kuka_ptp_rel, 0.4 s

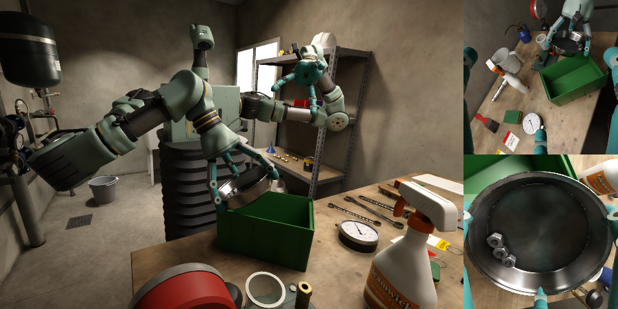R joints 74 31 -55 124 -145 113 -118, 477 -46 1103, 34 41 -84, 92 -32 22, 139, tips 0 -82 146, 65 37 147, -65 37 147. L joints 71 58 -4 139 -110 110 -91, 363 204 1315, 58 -65 -48, -73 -68 3, 142, tips 0 82 147, 71 -41 147, -71 -41 147. Torso joints 418. Camera 857 -271 1317, -85 43 -30, 44 90 3

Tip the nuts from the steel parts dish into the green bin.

R: PTP_REL {A1 -4.42, A2 -9.02, A3 0.87, A4 -3.81, A5 -4.17, A6 -11.43, A7 -2.99}
R: GRIP(123.4)
